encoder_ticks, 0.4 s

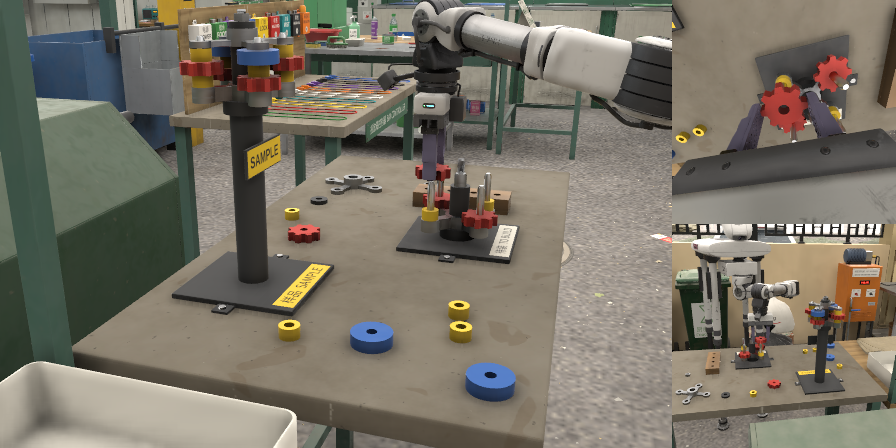R joints -34 99 83 91 81 97 139, 772 -110 983, 0 0 -100, -29 -96 0, 55. Torso joints 615. Base. Camera 903 983 1265, 2 -94 -33, -100 -2 0
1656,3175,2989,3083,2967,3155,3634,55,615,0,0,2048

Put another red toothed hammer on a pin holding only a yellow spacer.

1656,3171,2993,3083,2972,3151,3636,44,615,0,0,2048
